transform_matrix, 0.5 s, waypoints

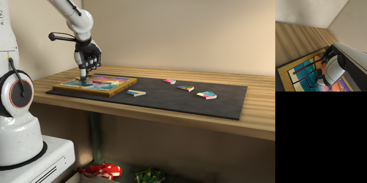R 557 96 29, 1 -1 -100, 89 45 1, 26, tips 23 34 155, 23 99 157, 9 64 89, -15 61 80, -32 60 72. Camera -385 -569 309, 88 38 -29, 39 -92 -3
matrix: -0.453 0.892 0.010 0.557 0.892 0.453 -0.006 0.096 -0.010 0.006 -1.000 0.029; gripper: 0.026; thumb: 0.023 0.034 0.155; index: 0.023 0.099 0.157; middle: 0.009 0.064 0.089; ring: -0.015 0.061 0.080; little: -0.032 0.060 0.072

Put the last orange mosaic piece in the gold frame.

matrix: -0.445 0.896 0.004 0.557 0.896 0.445 0.001 0.096 -0.001 0.004 -1.000 0.029; gripper: 0.029; thumb: 0.023 0.032 0.155; index: 0.023 0.101 0.157; middle: 0.009 0.063 0.094; ring: -0.015 0.060 0.082; little: -0.032 0.059 0.074
